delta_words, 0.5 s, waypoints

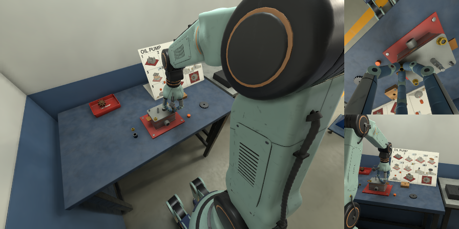R 4 457 434, -1 100 0, -83 -1 55, 8, tips 0 -12 145, 11 6 146, -10 6 146. Camera 554, 0 76 65, 100 0 0

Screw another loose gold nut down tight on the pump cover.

R right 1 down 1 tipnear 1 cw 65 close 8t500506497i489495495m508493495
